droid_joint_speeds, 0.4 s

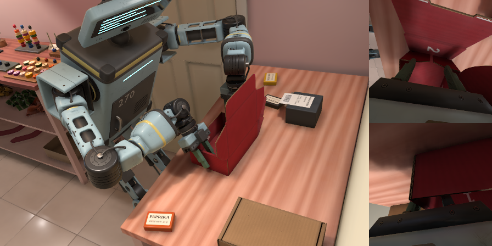R joints 102 31 -86 119 43 -95 85, 509 -103 894, 55 -6 -83, 1 100 -7, 40. L joints 120 29 -92 97 93 -89 -23, 511 115 942, 0 -1 -100, 100 -1 0, 72. Torso joints 405. Base. Camera 1003 -760 1672, -53 61 -59, 81 56 -15

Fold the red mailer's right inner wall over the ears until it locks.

[0.00, -0.02, -0.02, -0.01, -0.01, -0.04, 0.00, 0.80, 0.00, 0.00, 0.00, 0.00, 0.00, 0.00, 0.00, 0.34, 0.000, 0.000, 0.000, 0.000]
